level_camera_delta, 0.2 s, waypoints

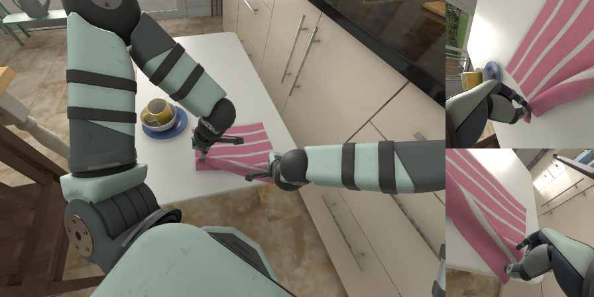R 159 545 265, 1 100 1, 21 -1 98, 21, tips 12 16 105, 13 63 105, 6 37 63, -8 34 55. L -72 515 302, -17 92 -36, 31 -30 -90, 0, tips 12 -34 104, 16 -44 105, 5 -38 53, -8 -36 47. Camera 1128, 0 84 54, 100 0 0

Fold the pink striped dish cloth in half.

R496519496500503500501t500500500i500500500m500500500r500500501 L499500500500500500501t503487495i500514494m500500500r500501501
